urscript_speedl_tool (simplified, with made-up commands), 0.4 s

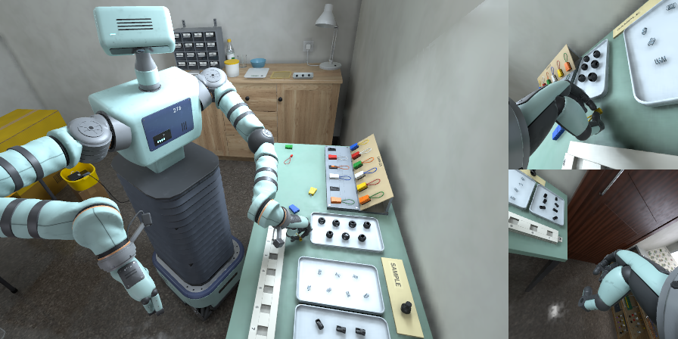R -238 525 247, 0 100 0, 64 0 -77, 16, tips 14 19 91, 14 60 92, 5 36 62. L 102 678 503, 9 100 3, -92 9 -38, 0, tips 14 -29 90, 16 -46 92, 5 -36 59. Base. Camera 688, -4 62 79, 100 6 0

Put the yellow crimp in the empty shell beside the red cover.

right: speedl(in_tool([0.000, -0.001, -0.001, 0.00, 0.00, 0.00]), a=5)
right: rq_move(202)
right: set_thumb([0.000, 0.000, 0.000])
right: set_index([0.000, 0.000, 0.000])
right: set_middle([0.000, 0.000, 0.000])
left: speedl(in_tool([-0.037, -0.054, -0.137, -0.08, 0.13, 0.42]), a=5)
left: rq_move(254)
left: set_thumb([0.000, 0.000, 0.000])
left: set_index([0.000, 0.000, 0.000])
left: set_middle([0.000, 0.000, 0.000])
set_base([0.000, 0.000, 0.000])
